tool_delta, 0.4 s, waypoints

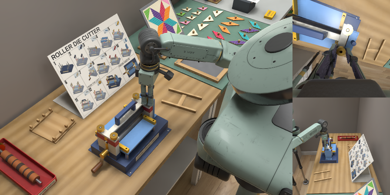R 16 833 886, 0 100 0, 32 -1 95, 25. Base. Camera 1022, 0 68 73, 100 -1 0

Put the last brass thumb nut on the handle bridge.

R500500508500500500496 B500500500
